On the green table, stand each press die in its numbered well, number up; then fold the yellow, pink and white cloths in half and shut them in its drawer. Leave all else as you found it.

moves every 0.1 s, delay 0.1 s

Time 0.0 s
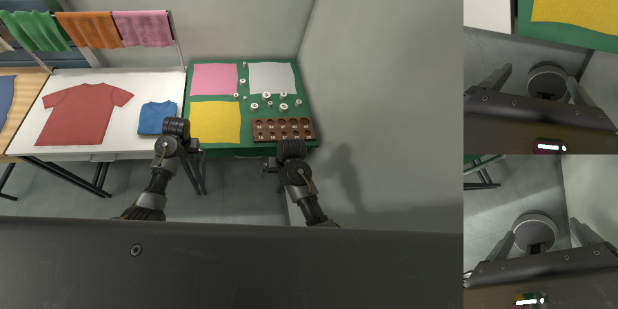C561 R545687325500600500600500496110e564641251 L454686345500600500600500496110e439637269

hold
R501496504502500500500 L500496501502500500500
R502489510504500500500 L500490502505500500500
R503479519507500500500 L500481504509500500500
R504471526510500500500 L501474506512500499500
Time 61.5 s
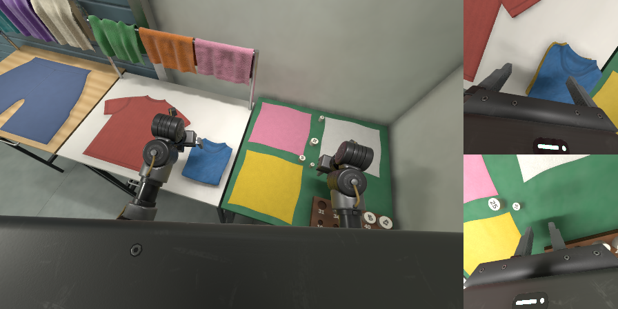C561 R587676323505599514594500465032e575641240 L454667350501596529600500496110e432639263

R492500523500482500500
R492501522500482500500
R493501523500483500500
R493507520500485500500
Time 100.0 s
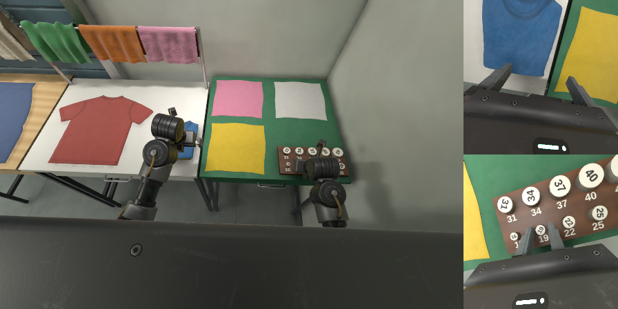C561 R570683336506588547599500489029e570642233 L454667350501596529600500496110e432639263

R494478486502503503500
R489483483503507505500
R483492484504511507500
R480502484505514509500
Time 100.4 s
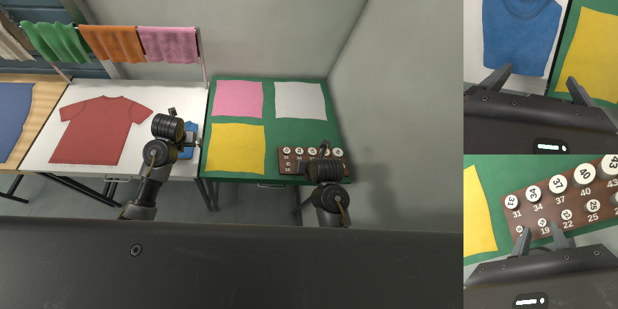C561 R568676332505587549599503485040e571641228 L454667350501596529600500496110e432639263

R478507484506515511500
R477508483506515511500
R476507483506515511500
R476508483506515510500e484499481
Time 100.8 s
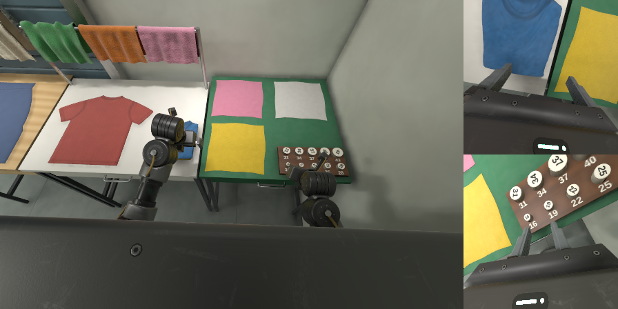C561 R560677325503584554593518467040e576640222 L454667350501596529600500496110e432639263

R477508484506515510500
R479508484506515510500
R478508484506516511500
R479508484506516511500
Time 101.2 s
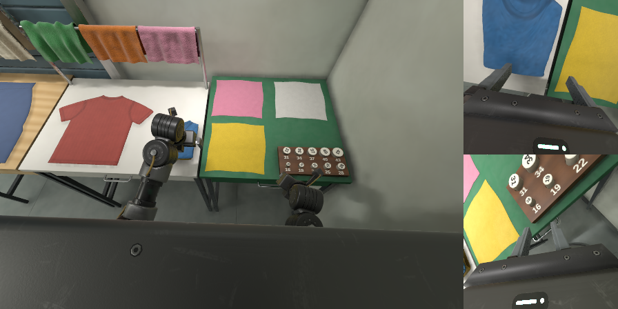C561 R551680319503580560581533452040e569639214 L454667350501596529600500496110e432639263

R482510487506515511500
R487513491506514512500
R493516496506513513500
R497518500505513514500
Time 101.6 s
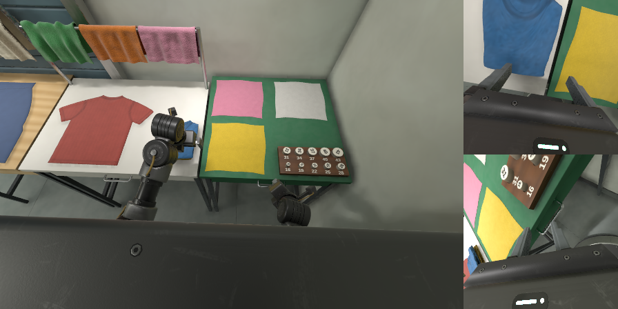C561 R544684314505575566564548440040e561637206 L454667350501596529600500496110e433639263

R499520501505513514500
R499519501506512514500
R499519501506512514500
R499519501506512514500
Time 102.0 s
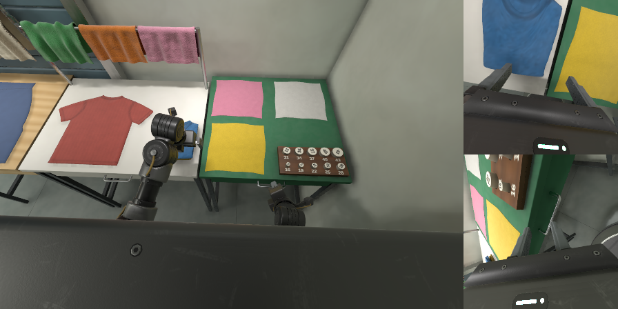C561 R543691314503571570543563435040e560636204 L454667350501596529600500496110e432639263

R500519502506513514500
R500519502505513514500
R500519502505513514500
R500518501506512513500
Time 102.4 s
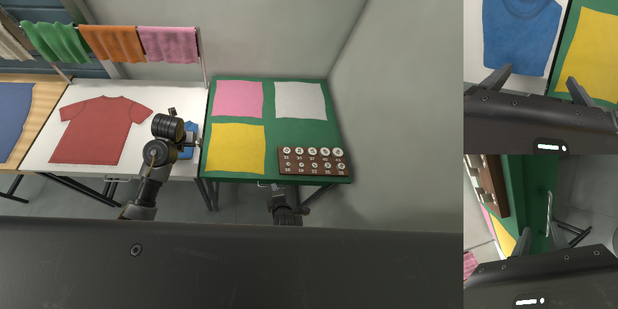C561 R543699315503566575519574435040e558636203 L454667350501596529600500496110e432639263

R500515501505510511500
R500511501503507508500
R500505501501504504500
hold
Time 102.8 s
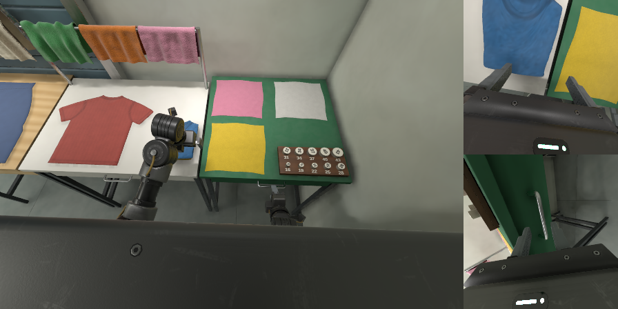C561 R543705316504561579499579439040e555636205 L454667350501596529600500496110e432639263

hold
R500500499500500500500
hold
R500502501500500500496
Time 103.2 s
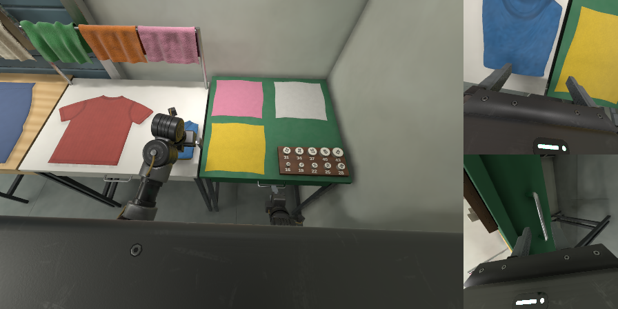C561 R543705316504561579496579439040e555636205 L454667350501596529600500496110e432639263

R500505505
R500508509500500500496
R501511513500500500496
R501513514500499500495
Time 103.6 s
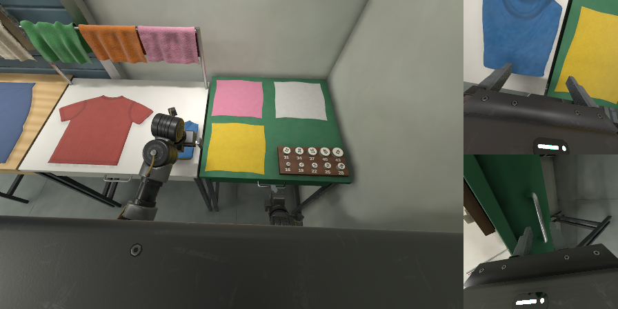C561 R543707318504561579497579439032e554637207 L454667350501596529600500496110e432639263

R501514515
R501513513
R501510510
R500506506
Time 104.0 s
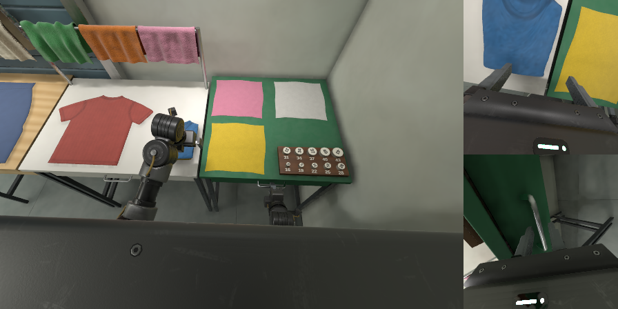C561 R543712323503561579497579439030e555639214 L454667350501596529600500496110e432639263

hold
R500500501
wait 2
R500500500500500500470
hold
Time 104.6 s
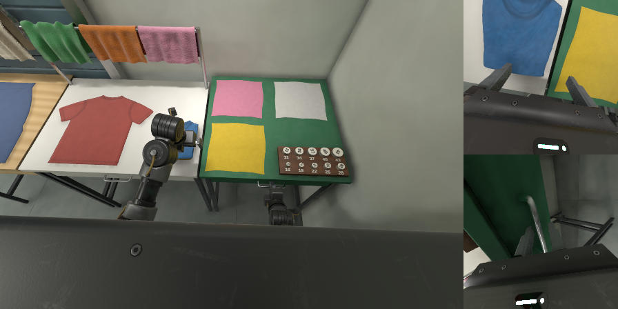C561 R544713324503561579497579439030e555639216 L454667350501596529600500496110e432639263

hold
hold
hold
hold
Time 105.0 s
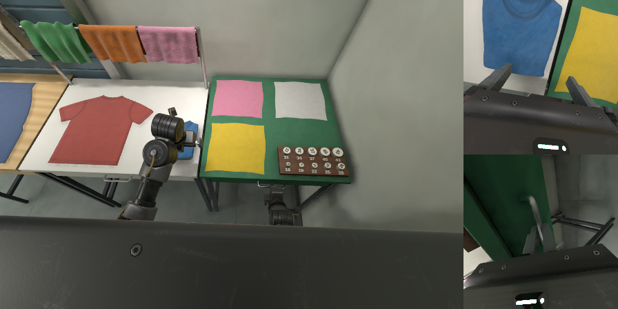C561 R544713325504561579497579439010e555639216 L454667350501596529600500496110e432639263

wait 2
R499502496
R499502492e503499495
R499502487e503498491
R499502481e502497486
R498502475e501495481
R498502470
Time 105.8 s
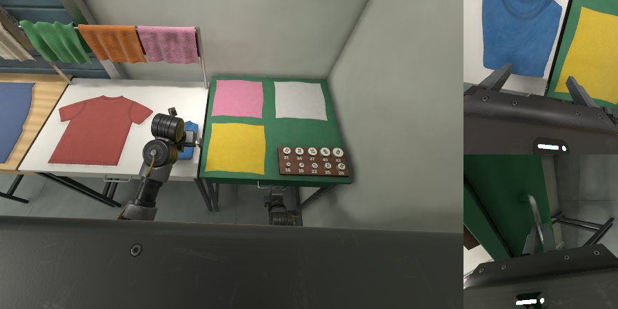C562 R543713322504561579497580439010e555639214 L454667349501596529600500496110e432639262

R498502465
R498502462
R498502458
R498503456
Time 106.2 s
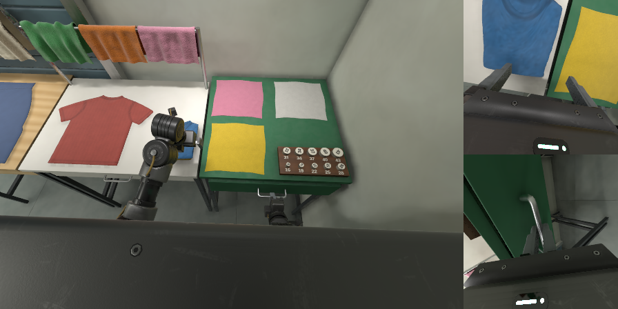C561 R543713311504561580497580440010e556637205 L454667349501596529600500496110e432639262

R497503455
R497503455
R497503454
R497503454e503486472
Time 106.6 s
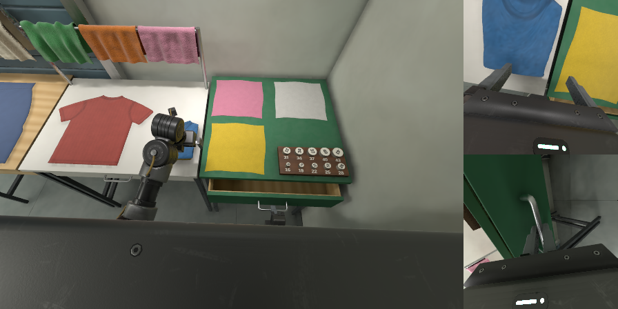C561 R542713297504560580498580440010e556632195 L454667350501596529600500496110e432639263

R497503455
R497503457
R498503460
R498503463
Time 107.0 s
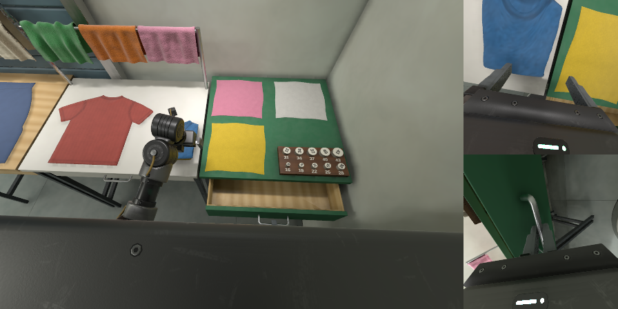C561 R542713282504560580498580440010e557627185 L454667350501596529600500496110e432639263

R498503468
R498503473
R498503478
R498503483
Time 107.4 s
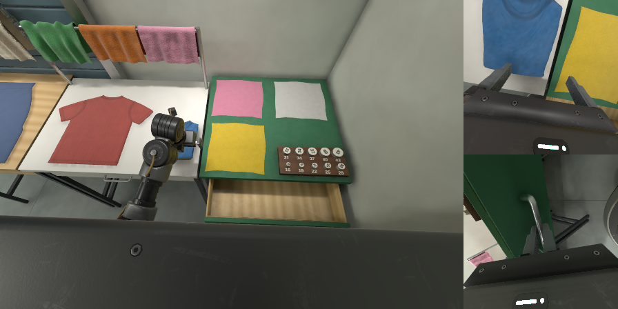C561 R541713272504560580498580440010e557623179 L454667350501596529600500496110e432639263

R499503487
hold
hold
R499503494
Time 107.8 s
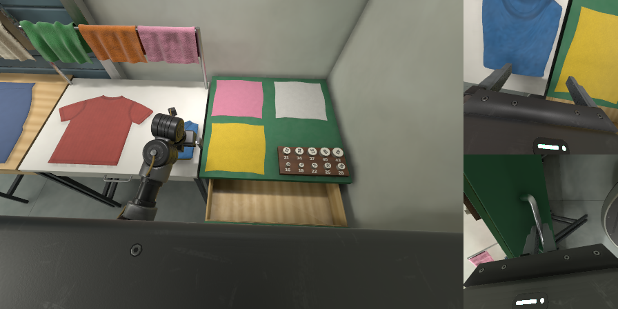C561 R541713269504560580498580440010e557622178 L454667350501596529600500496110e432639263

hold
R499503494498500501525
hold
hold
hold
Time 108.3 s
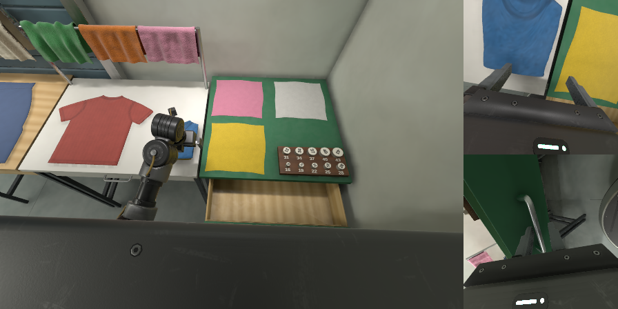C561 R541714268503561579497579439035e557622178 L454667350501596529600500496110e432639263

hold
hold
hold
hold
R500493492500501499500 L502501501500504501460
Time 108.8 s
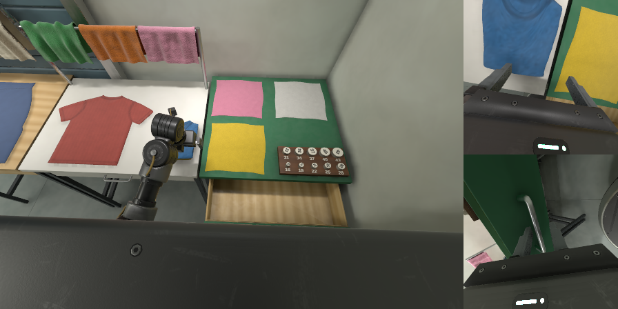C561 R541714268503561579497579439035e557622177 L454667350501596529600500496110e432639263

R499485485500500499507 L504502502499507501460
R496473480500497499500 L507503503498512502460
R495462483499493500500 L508503503498515502460
R494454490499489500500e528475474 L509503504498517503460
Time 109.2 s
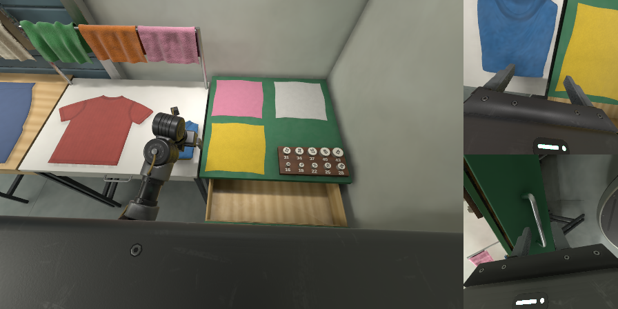C561 R540709263503561579498579439041e557617172 L455667350502596528599501488092e435639264

R494451496499486500500e534477479 L510504505497517503465
R493451502499485500500e535480484 L510504505497517503500
R493455506498486500500e531485490 L509504505497517502500
R494465518496489499500 L508504504498517502500
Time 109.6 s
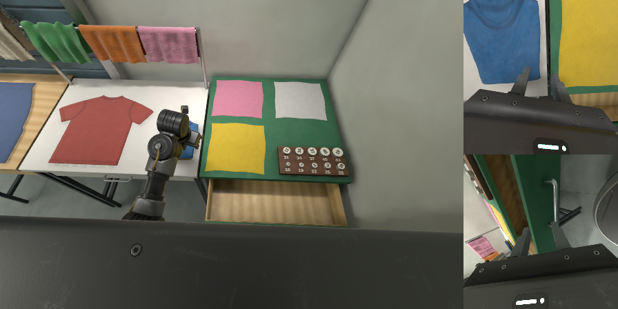C561 R538691261490563577508578438042e568608163 L459669352504597524594504466042e439638267

R496478530493493498500 L508504504498517503500
R498488542491495497500 L509504505498517503500
R499494547490497497500 L509504505497517503500
R500496550489497497500 L509504505497517502500
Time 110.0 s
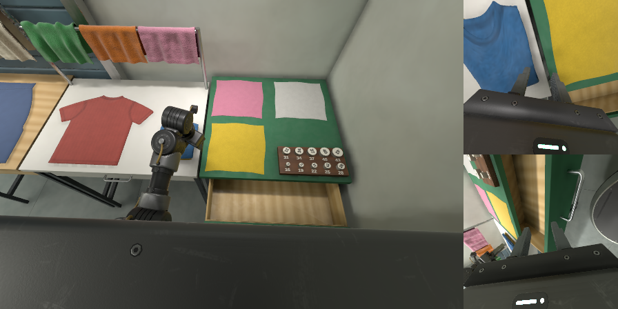C561 R536681271483569570517572433042e572612167 L462671354506598520583506445042e443637270

R500497550489497497500 L509503505498517502500
R501497550489497497500 L508504504498517502500
R500497549489497497500 L508504504498517503500
R500497549488497497500 L508504504497517503500
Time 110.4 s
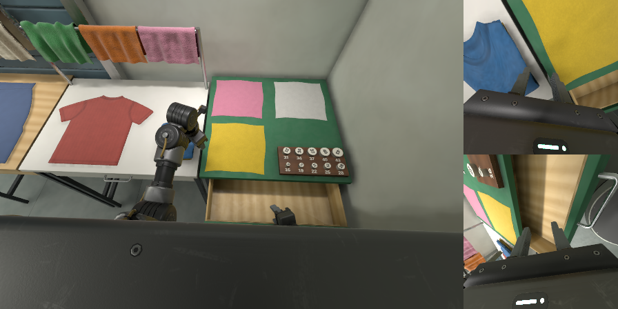C561 R536679290484579559523561424042e567626184 L465672355507599515569506427042e446635273

R500497549488498497500 L509504504497517503500
R498498550488501497500 L509504504497517502500
R496499549487504498500 L508504505498517502500
R496500547487508498500 L508504505498517503500
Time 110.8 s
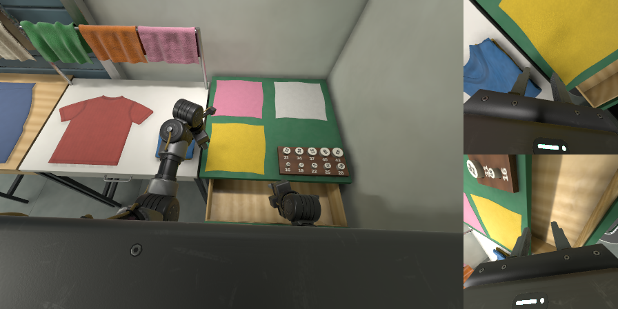C561 R536678309486588546527548416042e563638210 L469674357506599510550505414042e449633278

R496501548486511498500 L509503505498517503500
R496501548486512498500 L508503504497517503500
R493500548486512498500 L508504504497517502500
R492499547486511498500 L507504504498517502500
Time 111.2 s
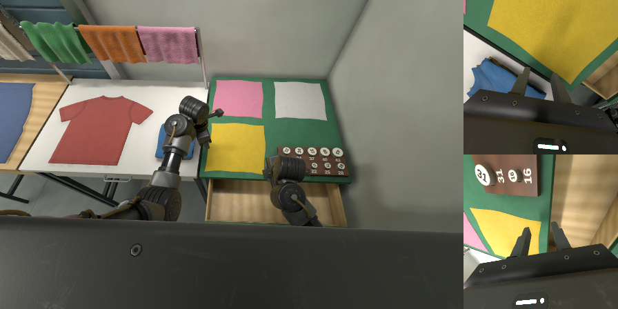C561 R534679327493595531517532407042e570641246 L472675359504600506529504404042e449631282

R492499547486511498500 L508504504498518502500
R493501547486512499500 L508505505498517503500
R494503546487511498500 L509508505498516503500
R496512541489509498500 L509517506498512502500
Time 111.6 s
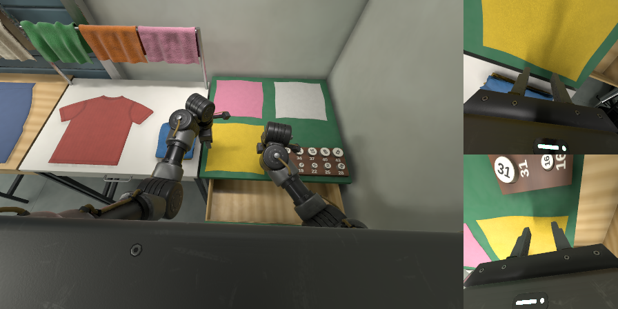C561 R532679345498599513502513401042e559635270 L475677360502600502506502400042e451628287

R498520534492506499500 L509526507499508501500
R500525523495503500500 L508528506
R500522514 L506523505
R501515506 L504513502
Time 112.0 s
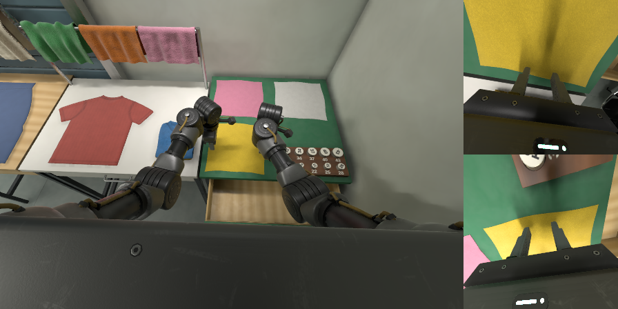C561 R531685359500600501493501400042e546625286 L479685363499600500494500400042e449625293

R501506502500500500500
hold
hold
hold
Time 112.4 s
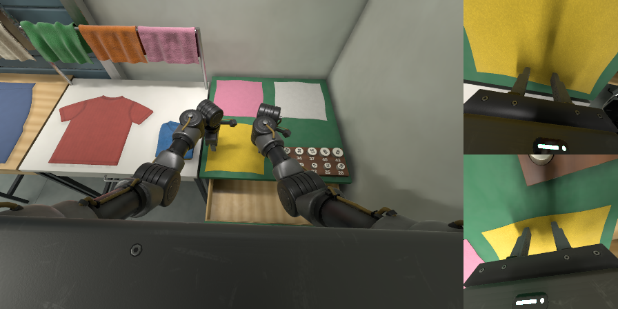C561 R531688361500600500493500400042e544624288 L479689364500600500494500400042e449624294

R501503500 L500502500
R501504499 L500504500
R500505499 L500504500
R500504500 L500503500
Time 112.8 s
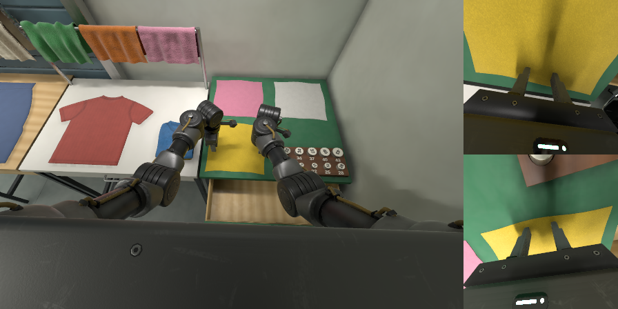C561 R531689361500600500493500400042e544624288 L479690363500600500494500400042e449624294

L500503500
hold
hold
R500503500500500500494 L500503500499500500494
hold
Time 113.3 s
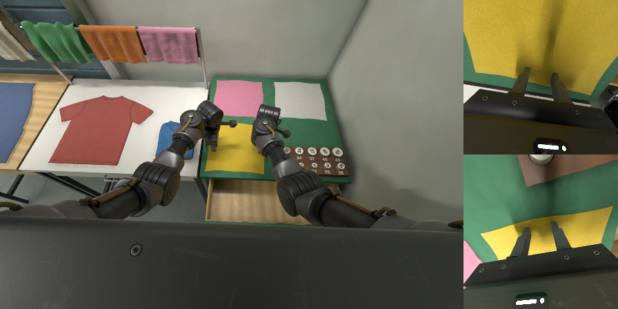C561 R531690361500600500493500400042e543623289 L479690364500600500494500400042e449623295

hold
R500503500 L500503500500500500497
hold
hold
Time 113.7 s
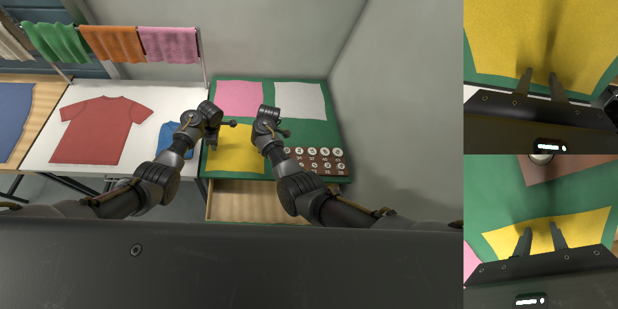C561 R531690361501600500493500400036e543624288 L479690364500600500494500400034e449623296

hold
R500503500500500500494 L500503500500500500496
hold
hold
hold
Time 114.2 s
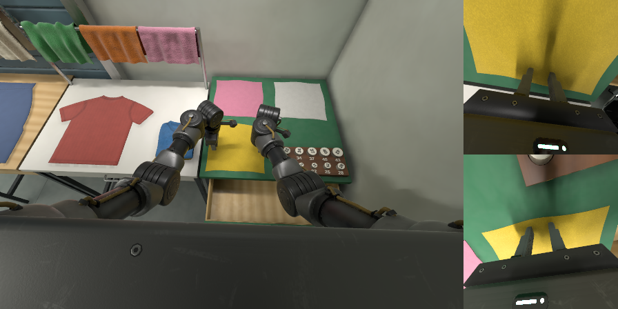C561 R531690361501600500493500400030e543624288 L479690364500600500494500400030e449623295

R500503500500500500493 L500503500499500500493
hold
hold
hold
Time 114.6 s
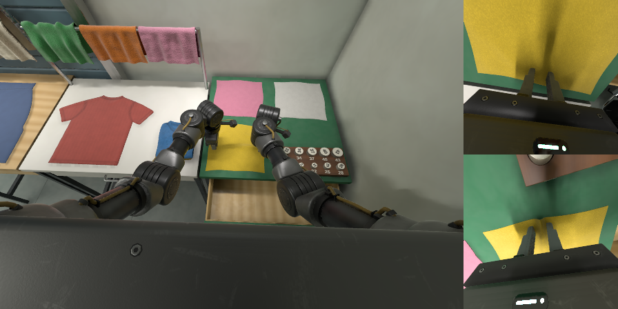C561 R531690361501600500493500400024e543624288 L479690364499600500494500400024e449623296

R500503500500500500494 L500503500500500499494
hold
hold
hold
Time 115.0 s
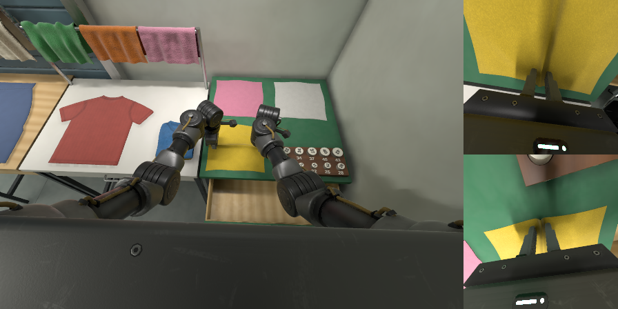C561 R531690361501600500493500400018e543624288 L479690364500600500494500400018e449623295

R500503501500500501493 L500503499500500500494
hold
hold
hold
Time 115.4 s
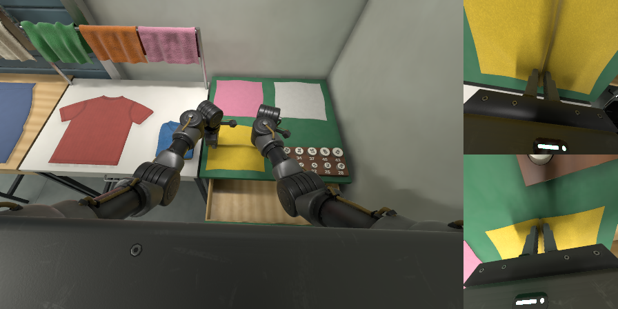C561 R531690361500600500493500400012e543624288 L479690364500600501494501400012e449624295

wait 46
R501503501500500500494 L500503500499500500494
R500503501500500500494 L500503500499500500494
R500503501500500500494 L500503500499500500494
L500503500500500500495
R501503501501500500495
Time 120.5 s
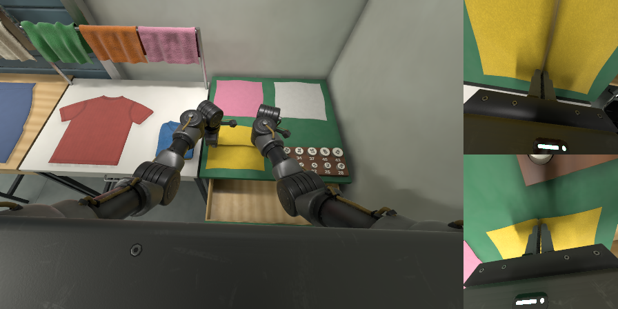C561 R531690361500600500493500400003e543624289 L480690364500600500494500400003e449623296

hold
hold
hold
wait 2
R501497501 L499496500
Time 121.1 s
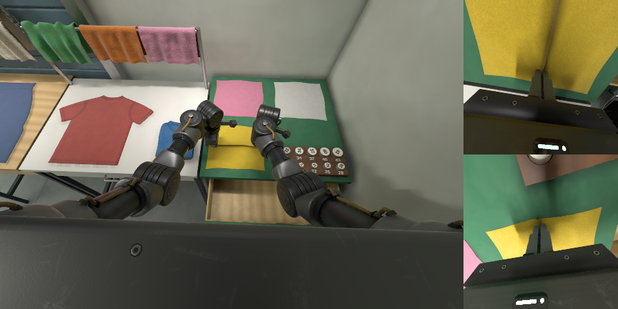C561 R531690361500600500493500400002e543624288 L480690364500600500494500400002e449623295

R501489501 L499489500500500500500
R501479501501500500500 L500478500501500500500
R500471500502500500500 L501471499502500500500
R500468499504500500500 L500467499504500500500
